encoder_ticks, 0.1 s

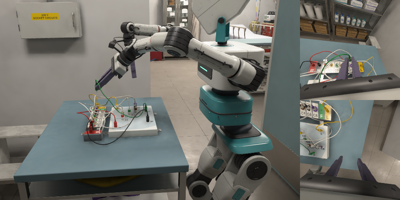R joints 124 55 -111 91 -68 102 -144, 447 -333 170, -9 0 -100, -4 -100 0, 60. L joints 118 6 -110 83 -104 54 -84, 628 -72 186, 69 -23 -69, 1 -95 32, 12. Torso joints 334. Base. Camera 530 1158 523, -11 -94 -32, -99 12 -2
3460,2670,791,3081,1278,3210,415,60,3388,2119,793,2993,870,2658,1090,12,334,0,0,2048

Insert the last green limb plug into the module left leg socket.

3460,2670,791,3080,1278,3210,415,60,3364,2058,790,2937,899,2633,862,0,334,0,0,2048
